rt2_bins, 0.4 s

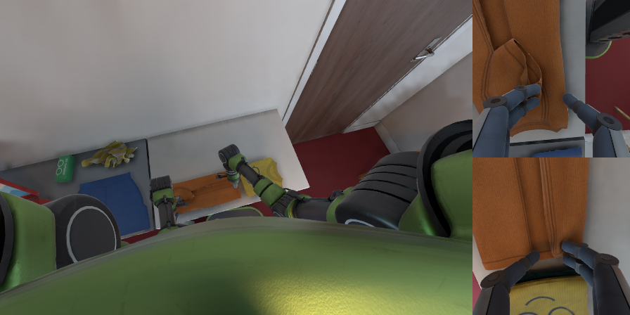R 339 -18 32, 8 1 -100, 99 15 9, 34, tips 0 -26 145, 12 25 147, -12 25 146. L 214 280 39, 0 -1 -100, -100 7 0, 34, tips 0 26 145, 12 -25 146, -12 -25 146. Base. Camera 88 -6 988, 36 -4 -93, -12 -99 0

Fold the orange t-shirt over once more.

0 121 127 128 125 146 128 186 128 128 128 128 128 128 128 128 128 119 128 129 126 135 108 186 128 128 128 128 128 128 128 128 128 128 128 128
